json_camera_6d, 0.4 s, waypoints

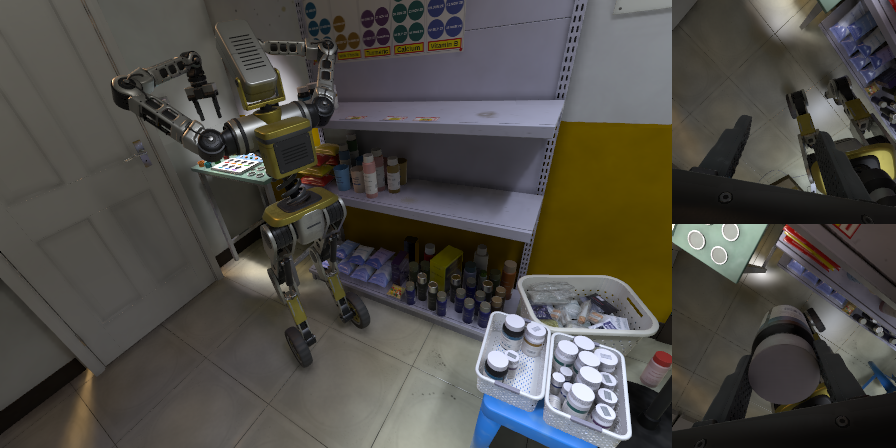R -294 -557 1414, 15 83 54, 97 -23 10, 56. L -518 -446 1308, 15 83 53, 99 -15 -5, 62. Base. Camera 1448, -15 -83 -53
{"right": {"position": [-0.294, -0.557, 1.414], "rotation": [-0.208, -0.506, 0.837, 0.967, -0.233, 0.099], "gripper": 0.056}, "left": {"position": [-0.518, -0.446, 1.308], "rotation": [-0.035, -0.536, 0.843, 0.987, -0.149, -0.054], "gripper": 0.062}, "base": [0.000, 0.000, 0.000]}

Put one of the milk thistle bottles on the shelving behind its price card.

{"right": {"position": [-0.293, -0.557, 1.414], "rotation": [-0.208, -0.506, 0.837, 0.967, -0.232, 0.100], "gripper": 0.048}, "left": {"position": [-0.518, -0.447, 1.309], "rotation": [-0.025, -0.537, 0.843, 0.988, -0.144, -0.062], "gripper": 0.062}, "base": [0.000, 0.000, 0.035]}
